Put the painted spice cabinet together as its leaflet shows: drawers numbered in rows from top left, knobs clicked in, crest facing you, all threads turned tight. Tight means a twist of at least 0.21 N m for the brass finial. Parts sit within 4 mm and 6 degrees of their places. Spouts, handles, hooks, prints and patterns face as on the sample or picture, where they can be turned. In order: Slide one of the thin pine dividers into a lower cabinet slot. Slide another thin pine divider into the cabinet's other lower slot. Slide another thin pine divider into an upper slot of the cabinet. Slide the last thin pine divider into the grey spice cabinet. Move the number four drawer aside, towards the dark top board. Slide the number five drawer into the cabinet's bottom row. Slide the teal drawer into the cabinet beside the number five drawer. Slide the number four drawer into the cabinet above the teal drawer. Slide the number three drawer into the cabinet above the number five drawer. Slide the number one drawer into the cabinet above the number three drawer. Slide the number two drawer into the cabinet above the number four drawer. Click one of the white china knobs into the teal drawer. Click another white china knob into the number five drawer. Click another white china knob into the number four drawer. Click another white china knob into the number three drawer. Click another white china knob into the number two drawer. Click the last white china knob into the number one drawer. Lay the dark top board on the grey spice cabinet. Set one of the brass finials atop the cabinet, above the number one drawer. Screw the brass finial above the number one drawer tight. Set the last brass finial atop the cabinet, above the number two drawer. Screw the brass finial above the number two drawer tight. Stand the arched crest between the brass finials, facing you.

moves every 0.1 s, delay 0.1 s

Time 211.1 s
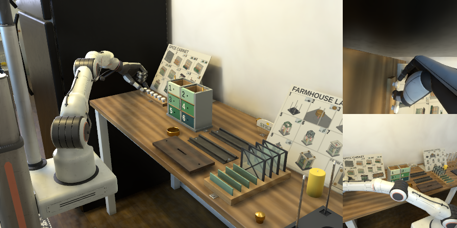C523 R458664736568570478531500595021t521537677i521596678m509562606r486557594l470556585e405601614

Rt500512500i501488500
Rt500504499i500496499m500500499r500500499l500500499
Rt501509497i501491497m500500496r500500496l500500497
Rt502516495i502485495m500499495l501500496
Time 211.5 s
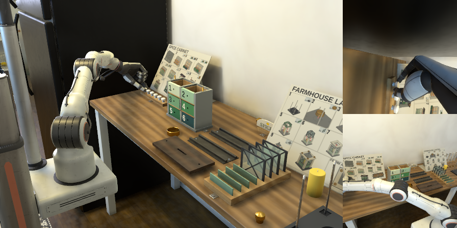C523 R458664736568570478531500595007t521546677i522587678m509562605r486557593l470556584e405601614

Rt502517495m500500495r500500496l501501496
Ri502485495m500500495r500500496l501501496
Rm500500495r500500496
Rm500500496r500501496l501501497
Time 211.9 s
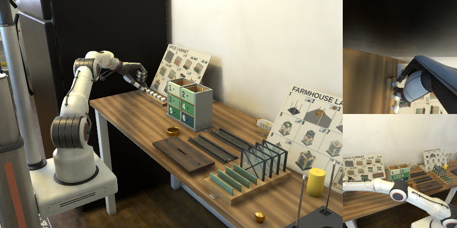C523 R458664736568570478531500595005t522548676i522586678m509562600r486557588l470557579e405601614

Rm500500496r500501496l500501497
R500492498m500500496r500501496l500501497
R500480498m500500496r499501496l500501497
R499468493502501500500m500500496l500501497
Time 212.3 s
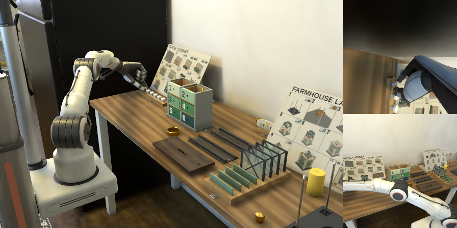C523 R458662736568570478531500595005t522548676i522586678m509562594r486558583l470558575e405601614

R497462483504503500500m500501497r499502498
R495459474507505500500
R493457467509507499500m500502498r500502499
R494458463509508499500
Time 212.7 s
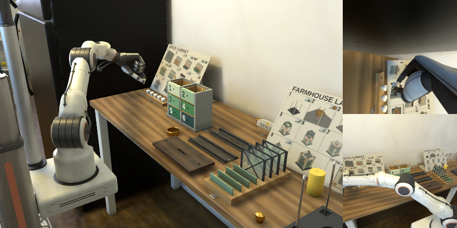C523 R457648730567571480534494594005t522548676i522586678m510563590r486560580l469559573e404588607

R495459462509509499500
R498463460510510499500
R500468456512510499500
R505474453513511498500
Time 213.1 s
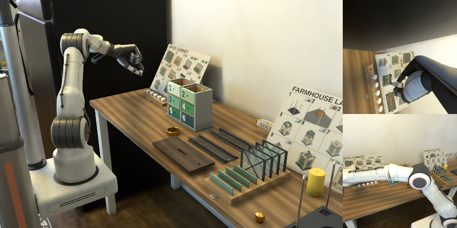C523 R455629712566574485546476585006t522548676i522586678m510564589r486561580l469559572e402570591

R509482453513512498500
R513490454513513499500
R516495453513513499500
R518501453513513498500
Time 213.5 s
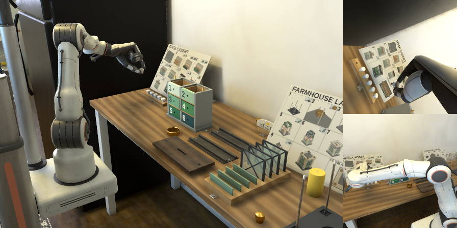C523 R459622692566575490558458569006t522548676i522586678m510564589r486561580l469559572e402558573

R519505454513512498500
R519507456513512498500
R520507456514513498500
R520507456514513498500
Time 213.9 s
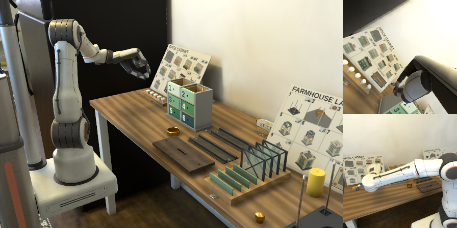C523 R467624673566575496567443548006t522548676i522586678m510564589r486561580l469559572e403553561

R520507455513512498500
R520507454513512498500
R520508454514513499500
R520508455514513499500
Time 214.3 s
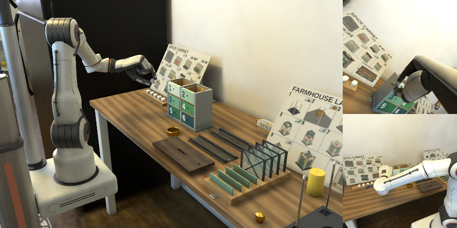C523 R475627654568573501571433523006t522548676i522586678m510564589r486561580l469559572e404551552

R520507456514513498500
R519507456514513498500
R519508456514512498500
R520509458514512498500
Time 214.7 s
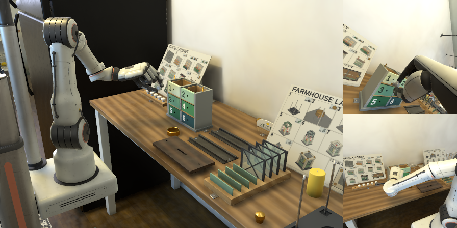C523 R483631636570571506571430495006t522548676i522586678m510564589r486561580l469559572e405549545

R520513459514513498500
R518516463514513498500
R518519466514513498500
R517523471514512498500
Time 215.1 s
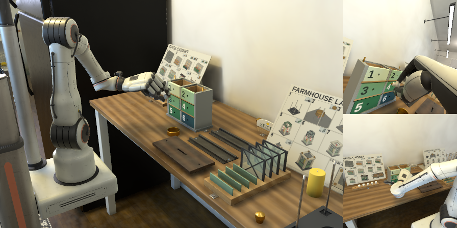C523 R491636619573567509566432467006t522548676i522586678m510564589r486561580l469559572e405549543

R516530477514512499500
R515536483514512499500
R514542488514513498500
R513542493513512498500
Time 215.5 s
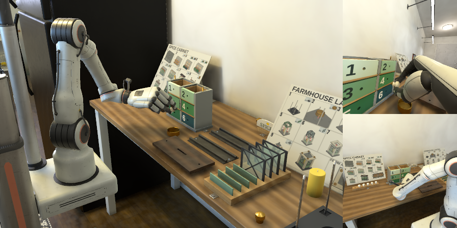C523 R498650610577563511557441443006t522548676i522586678m510564589r486561580l469559572e409551553

R513538496512510499500
R512526498508506500500
R510511501503503501500
R507502502501501501500
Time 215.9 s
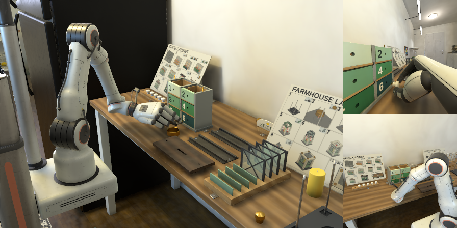C523 R503664609580559510547449428006t522548676i522586678m510564589r486561580l469559572e416558571

hold
R500499500
hold
hold
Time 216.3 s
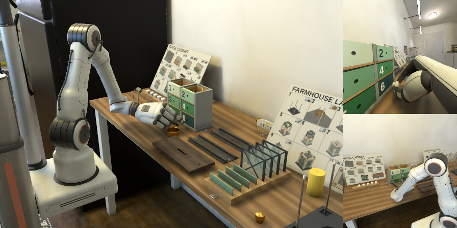C523 R505665610580560510547450427006t522548676i522586678m510564589r486561580l469559572e417559572

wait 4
R501500500
R503499501500501500500
R504499502
R504499501500502500500
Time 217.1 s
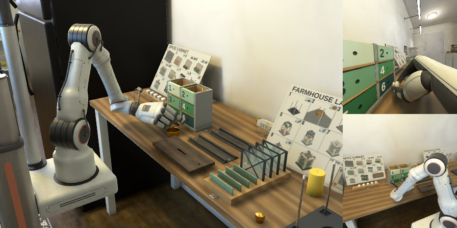C523 R506664611580560510547450427006t522548676i522586678m510564589r486561580l469559572e418559572

R503498501
R503498502500501500500
R504499502500501500500
R504499502
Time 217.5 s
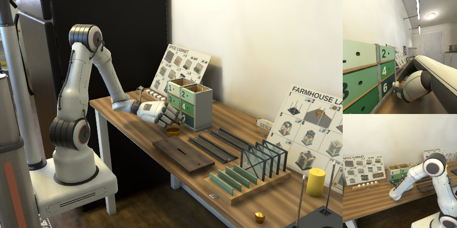C523 R507664612580560508545450426006t522548676i522586678m510564589r486561580l469559572e418560573

R504499501500501500500
R503499501
R503499501
R504499502
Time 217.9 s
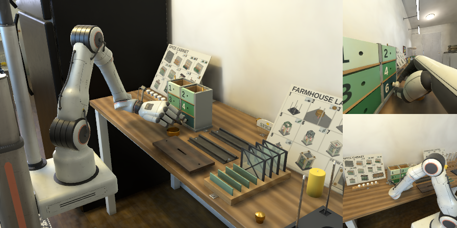C523 R509664612580560507544450426006t522548676i522586678m510564589r486561580l469559572e419560574

R504499502
R503499501
R503499501
R504500501
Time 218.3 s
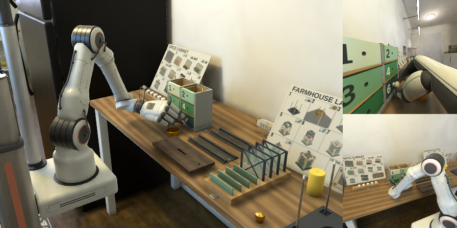C523 R510664614580560507544450426006t521548676i522586678m510564589r486561580l469559572e420561575

R503500501
R500499499
hold
hold
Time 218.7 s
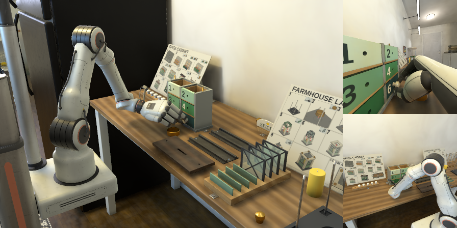C523 R511664614580560507544450426006t521548676i522586678m510564589r486561580l469559572e420561575

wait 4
Rt501507498i501493498
Rt500499500i500501500
hold
Rt500499500i500502500
Rt501498500i500502500
Rt500497500i499503500
Rt500492500i499507500m500500503r500498505l501497503
Rt500493500m499498510l501497507
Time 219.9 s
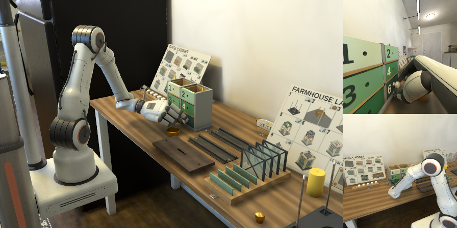C523 R511664614580560507544450426013t521543676i522590678m510564589r486561580l469559573e420561575

Rm499498507r500496506l500498505
Rm499499509r500498508l500499503
Rm500500508l500500502
Rr500501505l501500502
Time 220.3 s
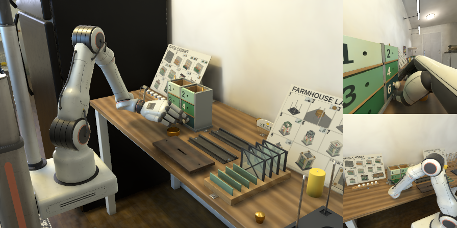C523 R511664614580560507544450426020t521537676i521596678m509562599r486556590l469556579e420561575

Rr500500503l501500502
Rm500500502r500500502l501500502
Rl500500503
R493499495
R482499489l500500503
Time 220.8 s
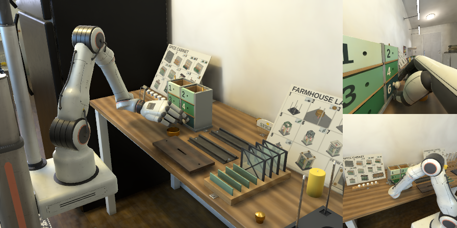C523 R511664614580560507544450426020t521537676i521596678m509561605r486557594l470556582e420561575

R476494490496497500500
R477487497491492501500
R479484503487490502500
R481483506485489502500
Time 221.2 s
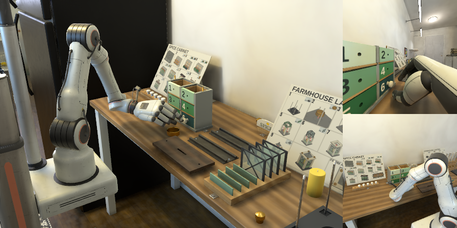C523 R502662611579561507549445432020t521537676i521596678m509561605r486557594l470556585e415558570

R482482507485489502500
R483483507486489502500
R483484508486489502500
R483484510486489502500
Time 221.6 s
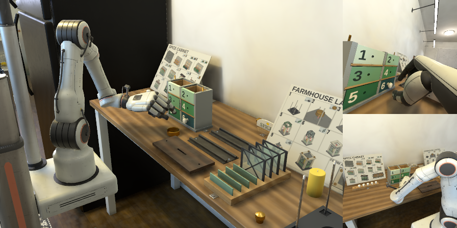C523 R494654614575565506560434455020t521537676i521596678m509561605r486557594l470556585e410553561

R484486513487489502500
R485487516487489502500
R486490519486489502500
R487491522486489502500
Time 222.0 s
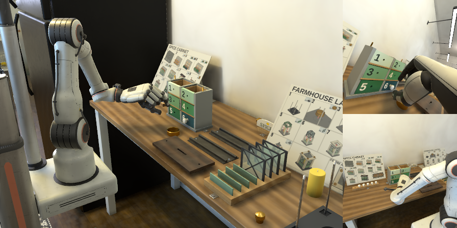C523 R487649619573569504567430477021t521537676i521596678m509561605r486557594l470556585e407551552

R488493527486489502500
R488495530487489502500
R489498535487488502500
R491500538487489502500
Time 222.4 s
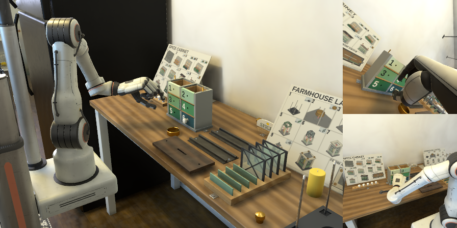C523 R481646630570571499571430504021t521537676i521596678m509561605r486557594l470556585e405551551

R491502543487489503500
R491503546487488503500
R492504547486488502500
R493504546487489502500
